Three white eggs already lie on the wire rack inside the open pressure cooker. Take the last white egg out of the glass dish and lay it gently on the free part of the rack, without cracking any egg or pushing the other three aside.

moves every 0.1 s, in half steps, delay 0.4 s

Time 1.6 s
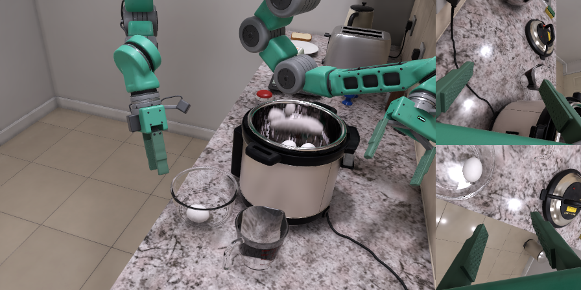C534 R476637418517590460549457424066e445610531 L595621411455561435412460524104e560614514

R558546515511446522500
R547540511511454518500
R533530507508466513500
R519518505505478507500
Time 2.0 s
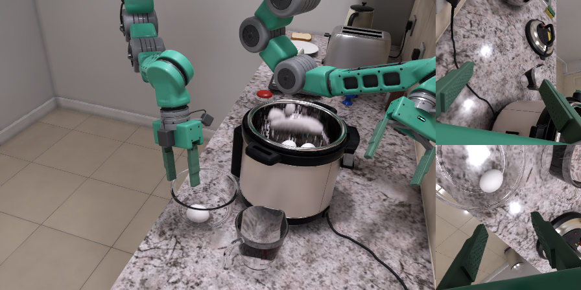C534 R489647421512595472582475449066e451608525 L595621411455561435412460524104e560614514

R510510503
R502502500
hold
hold
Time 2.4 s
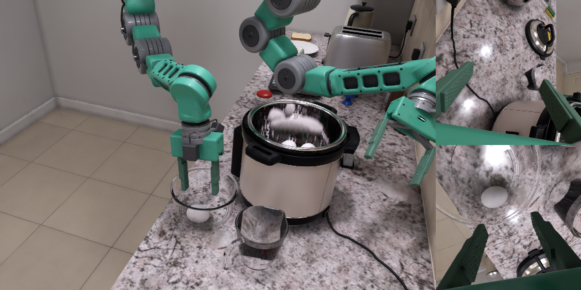C534 R496653423508598480595486471066e455607521 L595621411455561435412460524104e560614514

R497510506506500503500
R494520511513498506500
R491532517523494512500
R489540521526492512500
R491554519523494510500
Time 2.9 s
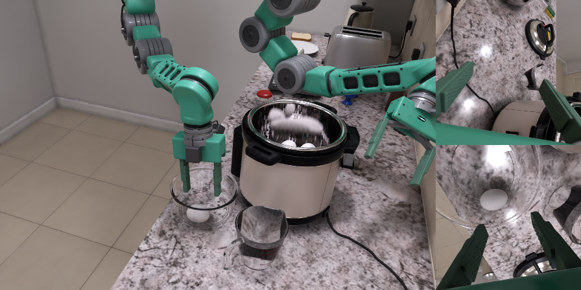C534 R496654423508598482595487471066e455607521 L595621411455561435412460524104e560614514

R492564513513498506500
R497564508506498503500
R500556502
R500548500500500500500
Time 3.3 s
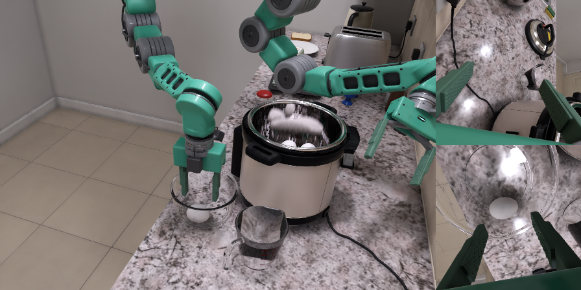C534 R494662427501600497597498474066e457604515 L595621411455561435412460524104e560614514

R500540500
R500524500
hold
hold
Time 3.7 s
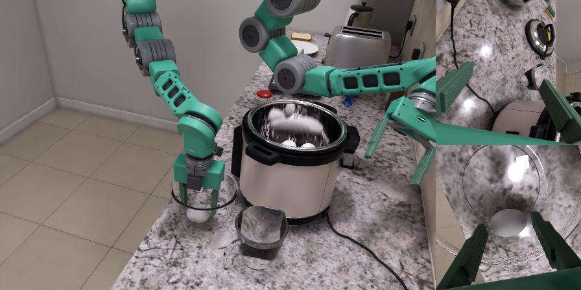C534 R494673427500600500597500475066e458606515 L595621411455561435412460524104e560614514

R500500500500500500488
hold
hold
hold
hold
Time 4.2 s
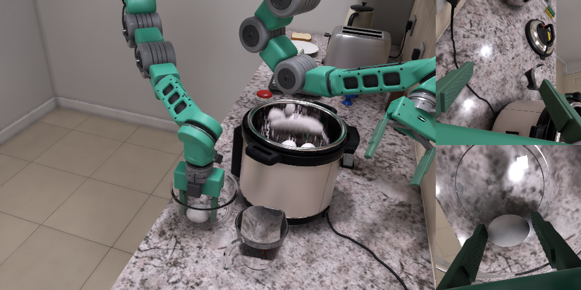C534 R494676427500600500597500475066e458607515 L595621411455561435412460524104e560614514

R500500500500500500494
hold
hold
hold
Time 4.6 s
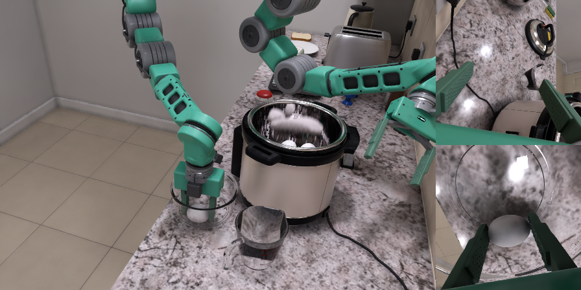C534 R494677428500600500597500475057e458607515 L595621411455561435412460524104e560614514

hold
R500480500
R500458500
R500436498e500488502
R500426500e500486500
R504408501498504498500
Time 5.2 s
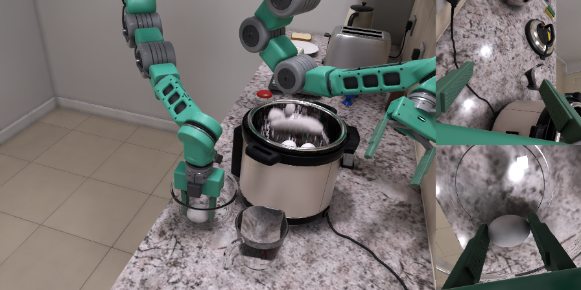C534 R494676428500600500597500475057e458607515 L595621411455561435412460524104e560614514

R508394501495508495500
R516390502487516492500
R524394504484524487500
R530394504480528483500
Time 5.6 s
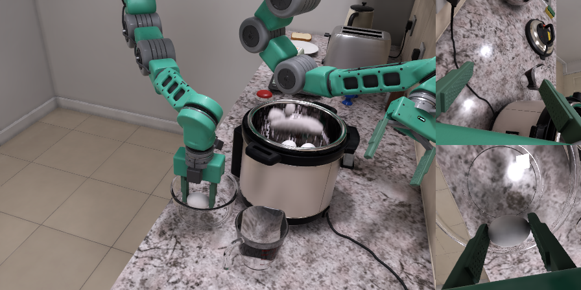C534 R494661427501600499597499474057e458604515 L595621411455561435412460524104e560614514

R528396502481528481500
R528396502483528481500
R528394502483528479500
R530394503483526479500
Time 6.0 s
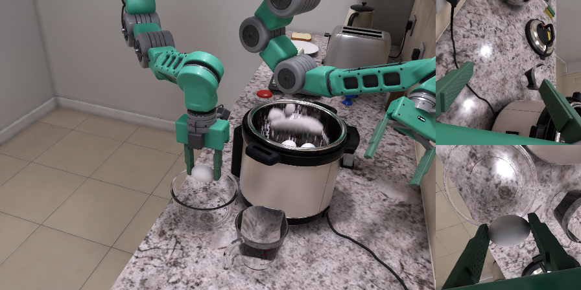C534 R499640428508599488591488461057e457600520 L595621411455561435412460524104e560614514

R534396505483526477500
R547404509485526478500e511498508 Le500498500
R562418516487528478500
R586452523495526479500
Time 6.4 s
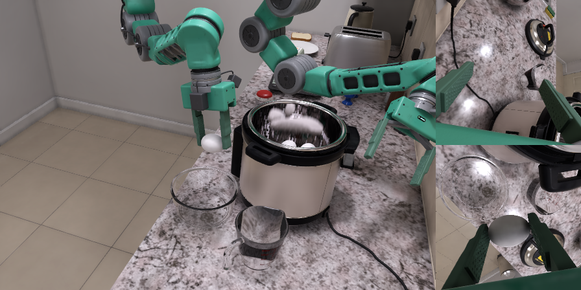C534 R504619429517595474580471447057e456597524 L595621411455561435412460524104e560614514

R603484530505526481500
R608518533511526481500
R606532532511526481500
R600538531511524483500
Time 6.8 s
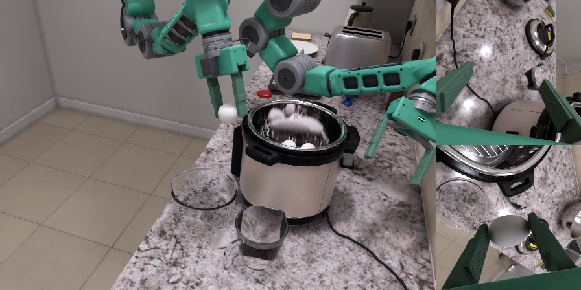C534 R513604431524589463566456438057e458596525 L595621411455561435412460524104e560613514

R589536528510520485500
R572526521508516487500
R550520516505512491500
R527510508
